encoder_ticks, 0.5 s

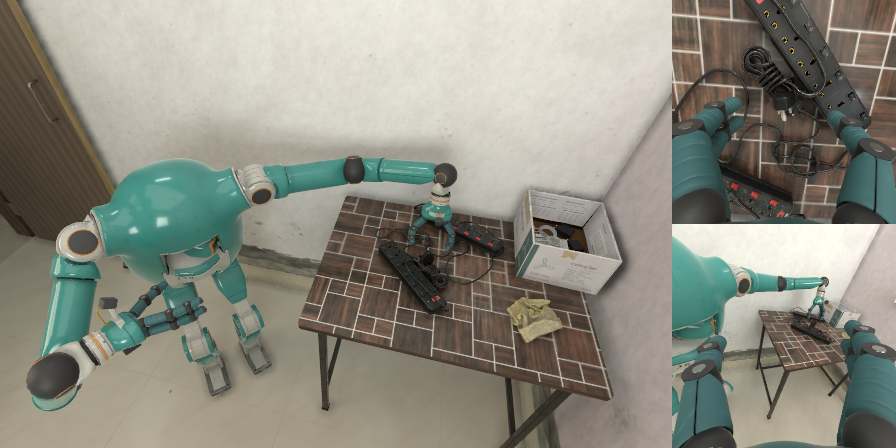R joints 73 39 3 107 126 -87 39, 413 -61 332, -36 93 -12, 88 38 29, 126, tips 0 -75 146, 12 74 147, -12 74 147. L joints 23 87 28 60 88 -100 22, 419 680 113, 18 -16 -97, -69 -72 -1, 96, tips 0 58 146, 12 -54 147, -12 -54 147. Torso joints 353. Camera 977 -9 972, -63 37 -68, 51 86 0
2878,2489,2086,3265,3486,1062,2496,126,0,-75,146,12,74,147,-12,74,147,2308,3042,2367,2727,3050,909,2299,96,0,58,146,12,-54,147,-12,-54,147,353

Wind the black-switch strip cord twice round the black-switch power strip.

2878,2489,2086,3265,3486,1062,2496,126,0,-75,146,12,74,147,-12,74,147,2310,3010,2348,2744,3034,940,2313,67,0,44,146,12,-40,147,-12,-40,147,354
